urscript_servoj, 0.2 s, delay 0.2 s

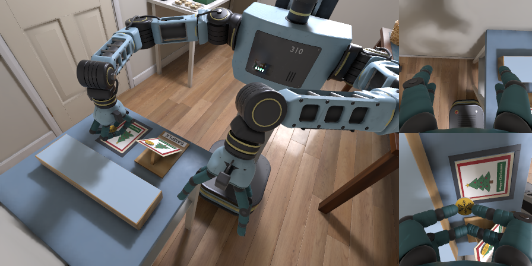R joints 70 65 -67 90 -99 94 35, 499 -380 86, 0 0 -100, -98 20 0, 18, tips 19 -18 108, 19 17 108, -19 7 109, -19 -3 106. L joints 104 11 -97 73 -99 76 -28, 611 4 202, 45 -2 -89, -4 -100 0, 112, tips 19 66 131, 19 -66 131, -19 -66 131, -19 67 131. Torso joints 619. Base. Camera 784 18 605, -62 -24 -75, -45 89 9
servoj([1.2171, 1.1289, -1.1688, 1.5683, -1.7203, 1.6460, 0.6022]) # right
rq_move(213) # right
set_thumb([0.019, -0.018, 0.108]) # right
set_index([0.019, 0.017, 0.108]) # right
set_middle([-0.019, 0.007, 0.109]) # right
set_ring([-0.019, -0.003, 0.106]) # right
servoj([1.8201, 0.1998, -1.6900, 1.2808, -1.7305, 1.3337, -0.4919]) # left
rq_move(0) # left
set_thumb([0.019, 0.066, 0.131]) # left
set_index([0.019, -0.066, 0.131]) # left
set_middle([-0.019, -0.066, 0.131]) # left
set_ring([-0.019, 0.067, 0.131]) # left
set_torso([0.619])
set_base([0.000, 0.000, 0.0000])

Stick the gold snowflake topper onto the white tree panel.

servoj([1.0829, 1.2136, -1.2023, 1.5327, -1.7317, 1.4700, 0.5033]) # right
rq_move(247) # right
set_thumb([0.019, -0.011, 0.104]) # right
set_index([0.019, 0.006, 0.101]) # right
set_middle([-0.019, -0.004, 0.099]) # right
set_ring([-0.019, 0.003, 0.102]) # right
servoj([1.8196, 0.2005, -1.6903, 1.2803, -1.7305, 1.3334, -0.4927]) # left
set_thumb([0.019, 0.067, 0.131]) # left
set_base([0.000, 0.000, 0.0002])
